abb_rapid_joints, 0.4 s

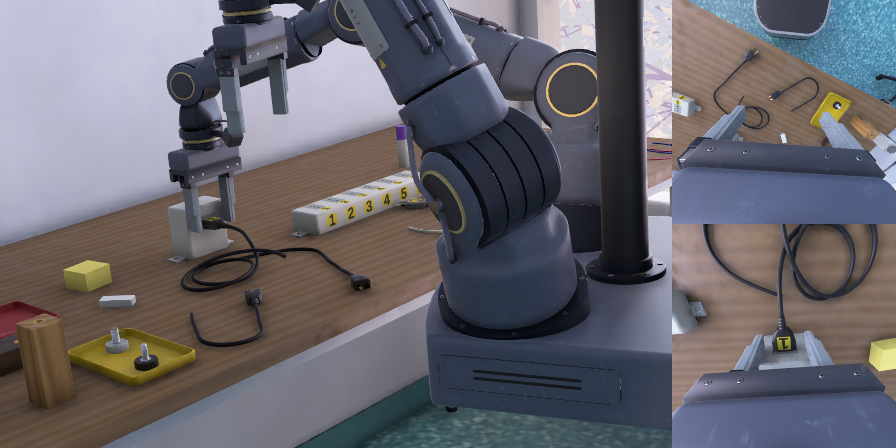R joints 0 68 -7 38 -14 73 21, 675 -232 62, 0 0 -100, 33 94 0, 58. L joints -36 35 2 79 -17 79 43, 445 -21 277, 0 0 -100, 0 100 0, 110. Torso joints 469. Base. Camera -279 1235 536, 43 -86 -28, -90 -42 -9
T_ROB_R: MoveAbsJ [-0.3,68.3,-6.8,38.4,-14.1,73.2,21.0], vmax, fine, tool0;
T_ROB_R: g_MoveTo 57.7;
T_ROB_L: MoveAbsJ [-36.2,35.2,1.8,78.5,-17.2,79.3,42.9], vmax, fine, tool0;
T_ROB_L: g_MoveTo 110.0;
Set_torso [469.0];
Set_base [0.0,0.0,0.0];

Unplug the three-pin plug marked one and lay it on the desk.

T_ROB_R: MoveAbsJ [-0.4,68.0,-7.0,38.9,-14.3,72.7,21.2], vmax, fine, tool0;
T_ROB_R: g_MoveTo 17.7;
